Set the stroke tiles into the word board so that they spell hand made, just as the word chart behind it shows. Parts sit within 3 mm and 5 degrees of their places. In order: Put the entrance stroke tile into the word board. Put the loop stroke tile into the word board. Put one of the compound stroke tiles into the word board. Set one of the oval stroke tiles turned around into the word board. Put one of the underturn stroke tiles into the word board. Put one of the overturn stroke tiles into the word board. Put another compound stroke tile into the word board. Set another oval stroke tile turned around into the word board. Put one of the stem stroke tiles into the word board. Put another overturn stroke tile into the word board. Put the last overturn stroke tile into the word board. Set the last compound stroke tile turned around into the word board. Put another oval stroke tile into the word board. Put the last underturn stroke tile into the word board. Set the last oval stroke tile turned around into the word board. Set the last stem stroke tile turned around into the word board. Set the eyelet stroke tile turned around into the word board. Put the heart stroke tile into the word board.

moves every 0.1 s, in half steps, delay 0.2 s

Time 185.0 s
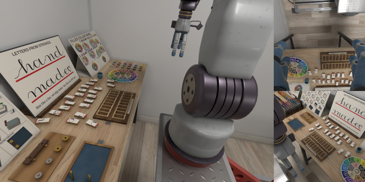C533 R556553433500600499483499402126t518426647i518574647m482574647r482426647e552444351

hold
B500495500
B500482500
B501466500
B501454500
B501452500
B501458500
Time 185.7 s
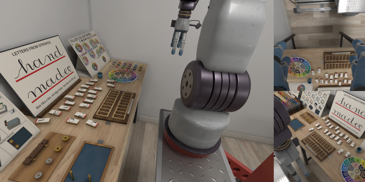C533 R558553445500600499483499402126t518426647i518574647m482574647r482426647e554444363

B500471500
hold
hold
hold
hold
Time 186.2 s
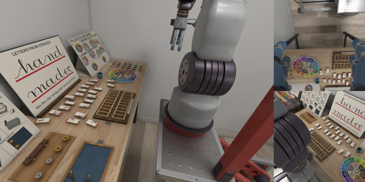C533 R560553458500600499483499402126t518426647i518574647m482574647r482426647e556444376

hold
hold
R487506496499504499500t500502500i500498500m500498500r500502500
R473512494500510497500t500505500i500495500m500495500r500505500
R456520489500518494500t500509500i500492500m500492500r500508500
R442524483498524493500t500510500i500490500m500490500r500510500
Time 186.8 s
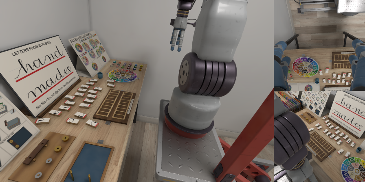C533 R558554457501600498481499402126t518427647i518572647m482572647r482428647e555444376

R420534480497530492500t500510500i500489500m500489500r500511500
R407540479495536490500t500507500i500489500m500489500r500511500
R402546476494538492500t500506500i500489500m500489500r500511500
R402546476494540492500t500505500i500489500m500489500r500511500
R400546477494540492500t500506500i500489500m500489500r500511500
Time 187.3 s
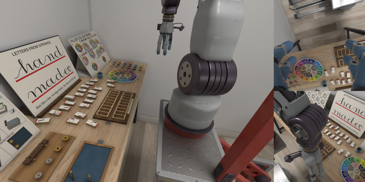C533 R539562452509600495455499410099t518442647i518557647m482557647r482443647e547446380

R400546477493538493500t500507500i500489500m500489500r500511500
R402546476491538492500t500508500i500491500m500491500r500509500
R400546477490540493500t500508500i500496500m500496500r500504500
R402548479491540495500t500509500i500497500m500497500r500503500
R403548480491538495500t500500499i500495499m500495499r500505499
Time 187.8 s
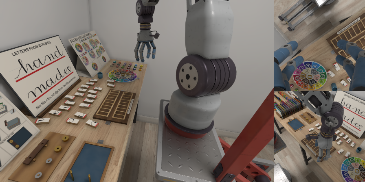C533 R513574445514598485427500432073t518452647i518541647m482541647r482459647e533452391

R403548480490538496500t500512498i500476495m500476495r500524495
R403550480489538497500t500501500i500499500m500499500r500501500
R403550480489538497500t500505500i500499500m500499500r500501500
R403552483489538497500t500498501i500512502m500512502r500488502
R406552483490538499500
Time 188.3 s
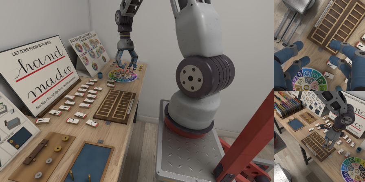C533 R487588440512595471408500462052t518461646i518530646m482530646r482470646e516464401

R406554483489538500500
R408554484487536502500
R410558484487536502500
R413562484490536502500
R416564487490534502500
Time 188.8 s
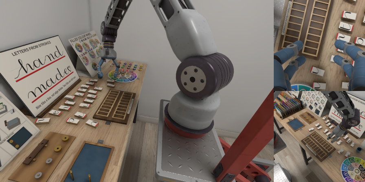C533 R461602434502591459400500495062t518460647i518539647m482539647r482461647e501479409

R429560488492528503500
R445556492493522504500
R467544497496514504500
R484534499499508501500
R496516499
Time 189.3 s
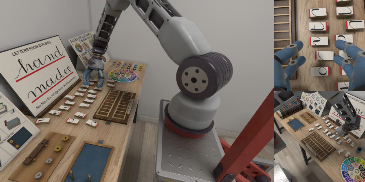C533 R442618431491588453402501521062t518460647i518539647m482539647r482461647e491494414

R499506501
hold
hold
R500512500
R501526501500498500500
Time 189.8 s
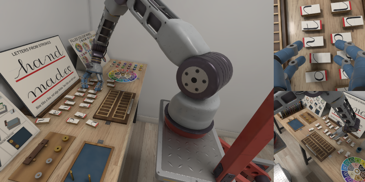C533 R441621431489587453403500523062t518460647i518539647m482539647r482461647e491495414

R501532501
R501530501t500502500i500498500m500498500r500502500
R500524500t500505500i500495500m500495500r500505500
R501518499t500509499i500487498m500487498r500513498
Rt500501500i500499500m500499500r500501500
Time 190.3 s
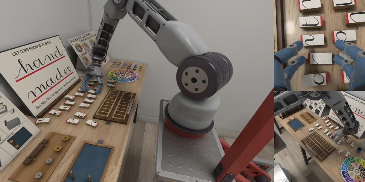C533 R441627431490587453402500522061t518461647i518538647m482538647r482462647e489500416

R500502500t500503500i500496500m500496500r500504500
Rt500499500i500504500m500500501r500500501
R500500500i500502500m500499500r500501500
R500490500t500499500i500502500
R501476499
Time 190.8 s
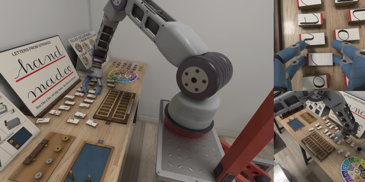C533 R441629431490587453402500522050t518467647i518533646m482535647r482465647e489501416

R508462486500500503500
R518458470499498501500m500498500
R530460448497496503500
R539470430497496503500r500502500
R544478418497496503500
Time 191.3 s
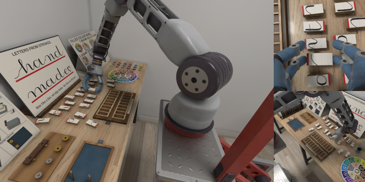C533 R444621427489587452402499521052t518466647i518534646m482535647r482465647e492491412

R546486417494496503500m500498499
R546492417494496503500
R546496417494496503500m500497499
R547502415496496502500
R547506418496496502500r500503499
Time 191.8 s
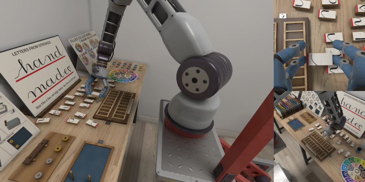C533 R456616405488585449402497518052t518466647i518534646m482535646r482465647e496479404

R542510427496496502500
R534512441496496502500
R523514458497498503500
R515512476m500497500
R507508490
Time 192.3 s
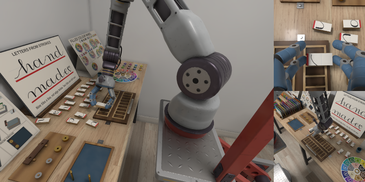C533 R466618386488583446401495515052t518466647i518534646m482535646r482465646e495476400

Rr500503500
Rm500497500
R500500500
hold
R497502497m500497500r500504500
R494504497500498500500
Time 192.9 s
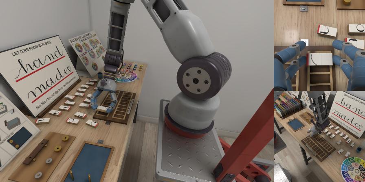C533 R468620383487583446401494515052t518466647i518534646m482535647r482465647e495476400

R496508499
R500512500
R500514500
R499516499m500496500
R501512501r500503499
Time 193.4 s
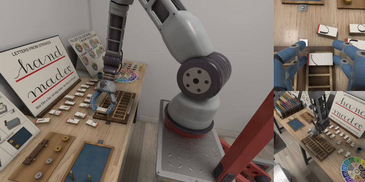C533 R467622383488583445401494514052t518466647i518534646m482535647r482466647e493479401

R504506504
R502504504500500494500
R499506501500500489500t500498500i500502500m500498499r500502499
R496506499t500495500i500505500m500502499r500498500
R497504497498500496500t500494500i500506500m500504499r500495500
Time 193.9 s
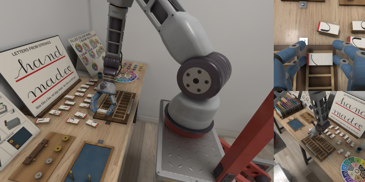C533 R467625383491583445401498514052t518466647i518534646m482535647r482466646e492481401

R498504496499500499500i500505500m500505500r500494500
Rr500495500
Rt500499500
hold
R500498500m500501500
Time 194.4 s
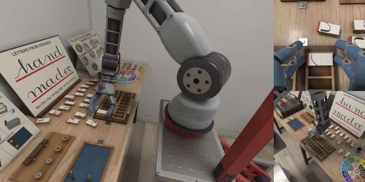C533 R467625383492583445401500514064t518460647i518540646m482540647r482460646e491482401

R500486500
R499474504
R491468521
R479470543501500501500
R466476565503500500500
R458482582
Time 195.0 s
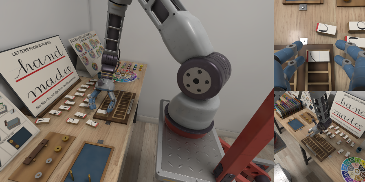C533 R465619387492583445401500514064t518460647i518540646m482540647r482459646e494478400

R455490592503500500500
R453494593503500500500
R455498592504500498500
R453500590
R455502592503500500500
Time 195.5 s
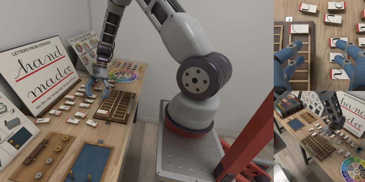C533 R453616411493585447401500514064t518460647i518540646m482540647r482459646e494484407

R455504592504500501500
R454506589
R454508589503500500500
R455510592504502498500
R454510589
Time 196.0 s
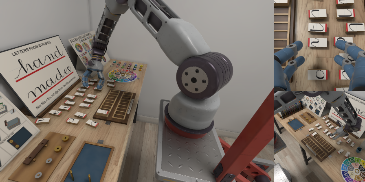C533 R441618435493586449401500514064t518460647i518540646m482540647r482459646e491498416

R460512578504500501500
R468516566
R479516546
R487516529
hold
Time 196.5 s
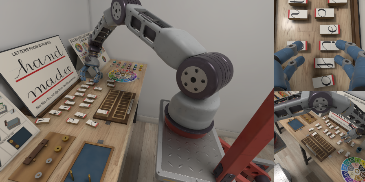C533 R431621455493587451401500514064t518460647i518540646m482540647r482459646e488517424

R497504503
hold
hold
R497520500
R494538500501498499500t500502500i500498500m500498500r500502500
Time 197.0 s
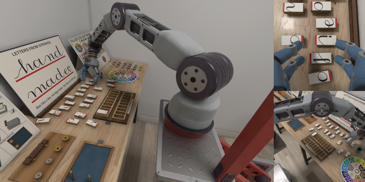C533 R431622456493587452401500514064t518460647i518540646m482540647r482459646e488519424

R496538502t500505500i500495500m500495500r500505500
R499520501
Rt500504500i500496500m500495500r500505500
R500504500t500509498i500488498m500488498r500512498
Rt500501500i500499500m500499500r500501500
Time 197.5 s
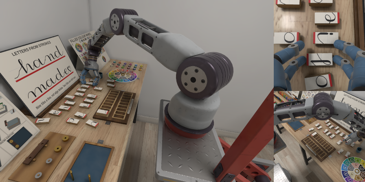C533 R430629456494587452401500513055t518464647i518536646m482536647r482464646e486525425

R500498500r500501500
R501486499t500497501i500504501r500500501
R503472494m500499500
R512462478499500501500
R523460458r500502500
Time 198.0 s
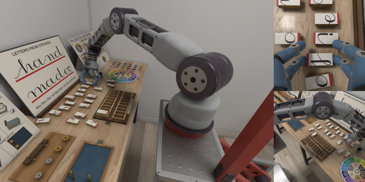C533 R430626456494588452401500513052t518466647i518534646m482535647r482465647e487522424

R538462434497500503500m500498500
R549470417
R555478406496500502500r500502500
R555484404496500502500m500498500
R555490404496500502500
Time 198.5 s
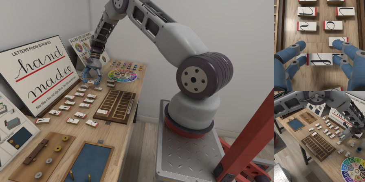C533 R440618438492586450401498513052t518466647i518534646m482535647r482465647e491498417

R555492404496500502500
R555498404496502502500r500503499
R557498405494502503500m500497500
R557502405
R555506406497500503500
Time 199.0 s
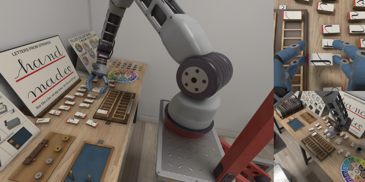C533 R455616412489584448401496515052t518466647i518534646m482535647r482466647e496482408

R547508415497500503500m500497499
R540510431496500502500
R528512450m500497499
R518512470
R508508486
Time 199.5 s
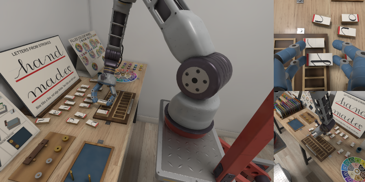C533 R467618391487583446401494515052t518466647i518534646m482535646r482465646e498477403

hold
Rm500497500r500503500
hold
hold
R499510501
R499520501500498500500
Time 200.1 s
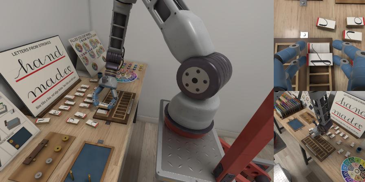C533 R468619390487583446401495515052t518466647i518534646m482535647r482465647e497477403

R499522499m500496499
R500518497
R503512500
R504506504r500504500
R502504504500500494500m500497500
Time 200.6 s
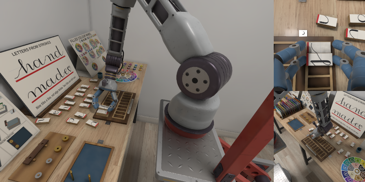C533 R468624389488583445401495514052t518466647i518534646m482534646r482465647e495481405

R497506503498500490500t500498500i500502500m500499500r500503499
R496506499498500493500t500495500i500505500m500503500r500498499
R497506497t500494500i500507500m500505500r500496499
Rt500495500i500505500m500505500r500495500
Rm500504500r500495500
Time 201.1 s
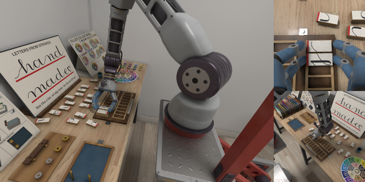C533 R468625390491583445401499515060t518462647i518538646m482537646r482464646e493482405

hold
Rr500497500
R501498499r500497500
R501486499r500497501
R496472499r500499500
R476466499501500499500r500501500
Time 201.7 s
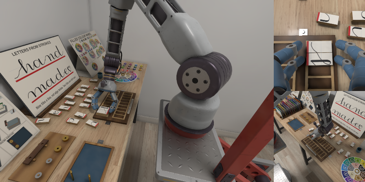C533 R468624389491583445401499515065t518459647i518540646m482540646r482458646e494482404

R449466499r500502500
R421474497503498500500
R401482497506496500500
R391494496506496500500
R390500497506498500500
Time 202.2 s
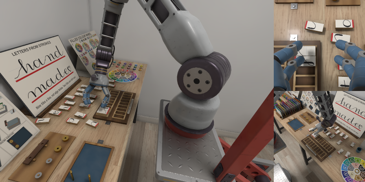C533 R452617389493584447401500513065t518459647i518540646m482540646r482459646e490479396

R388508496504498501500
R391510496504498501500
R405516496504498501500
R422518498504498501500
R446518499
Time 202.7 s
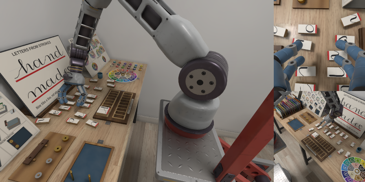C533 R424619388495587451401500510065t518459647i518540646m482540646r482459646e477489391

R467516500
R486510500501500501500
hold
hold
R501520501
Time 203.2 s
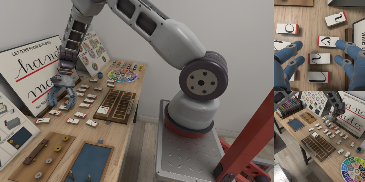C533 R416622388495587452400500509065t518459647i518540646m482540646r482459646e472495390

R501538501500502500500t500502500i500498500m500498500r500502500
R501536501t500505500i500495500m500495500r500505500
R503520500
R500508500t500505500i500496500m500496500r500505500
Rt500509498i500488498m500488498r500512498
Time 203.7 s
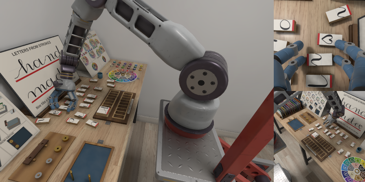C533 R416629389495587452401500510057t518463647i518537646m482537646r482463647e471499391

Rt500519495i500473493m500473493r500527493
R500500500t500499500i500501500m500500501r500501500
R500486500t500493502i500509502r500500501
R504472501
R523458502
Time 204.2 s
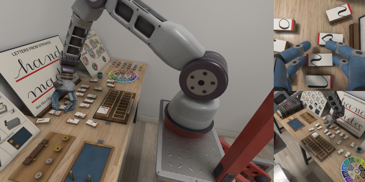C533 R416628389495587452401500510042t518470646i518528645m482535647r482465646e471498391

R547454506497500500500
R574458512496502502500m500499499
R597470517494502503500r500502500
R611478517496502504500
R614488517494504503500m500498500
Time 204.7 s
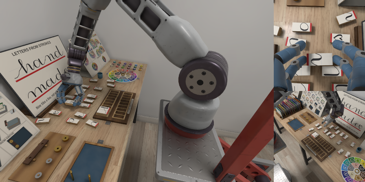C533 R431618391493586450401498511052t518466647i518534646m482535647r482465647e481485393

R615496518494504503500m500498500
R612502518496502502500
R599508514496500502500
R581512513496500502500m500498500r500502499
R557514510
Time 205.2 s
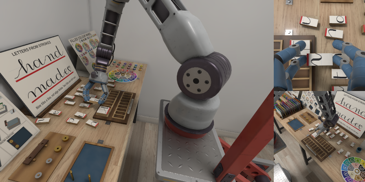C533 R460616395488584446401495514052t518466647i518534646m482535647r482465647e496477402

R536514506500500500500m500497500
R516510501500500500500
R504504501r500502500
hold
Rm500497499r500503500
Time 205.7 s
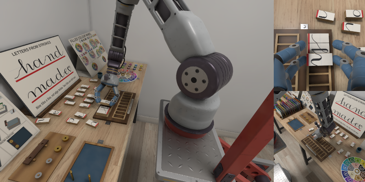C533 R469619396487583445401494515052t518466647i518534646m482535647r482465646e499478406

R500500500
R500510500
R500520500500502500500
R499522499
R500518500r500504500
